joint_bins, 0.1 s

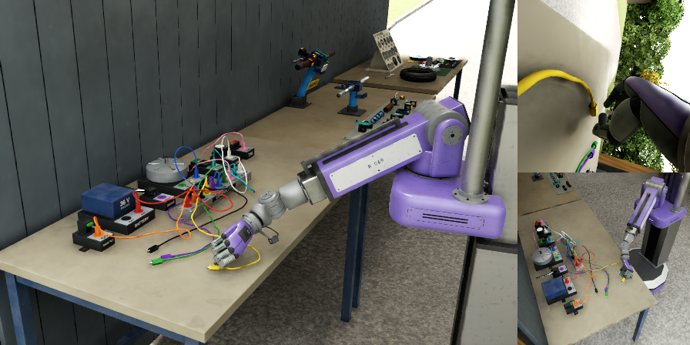R joints -23 64 28 84 -32 -163, 591 331 25, 78 23 -59, -23 97 7, 0, tips 17 33 103, 19 61 103, 7 35 84, -8 31 76, -18 32 68. Torso joints 693. Base. Camera 87 1556 805, 27 -89 -37, -95 -30 1

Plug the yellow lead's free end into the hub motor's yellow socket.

128 126 130 132 128 124 14 128 128 128 128 128 128 128 128 128 128 128 128 128 128 128 128 128 128 128
